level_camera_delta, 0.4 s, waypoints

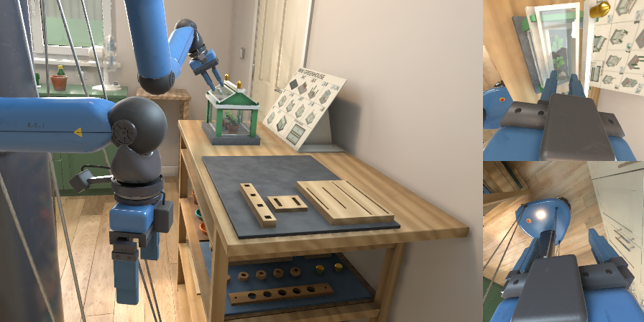R -125 348 466, 0 100 0, -5 0 -100, 94. L -77 195 1401, 51 83 23, 85 -52 -4, 26. Base. Camera 393, 3 33 94, 100 -8 0

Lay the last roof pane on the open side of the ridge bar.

R500500500 L438492493501500515540 B500500500
